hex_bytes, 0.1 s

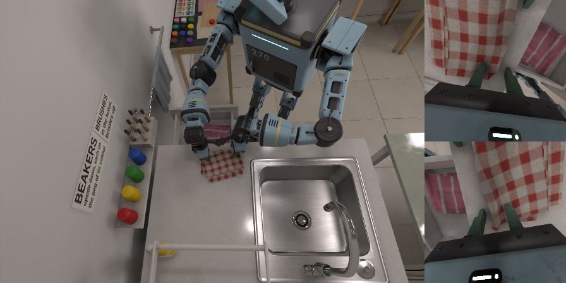R -139 1047 456, 13 99 1, 14 -1 -99, 42. L -12 1046 476, -22 98 -4, -15 0 99, 42. Base. Camera 1975, -10 89 45, 99 11 0

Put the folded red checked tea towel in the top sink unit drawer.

8017FF80A8008008009EE7FD80880C8008008009EF800800800
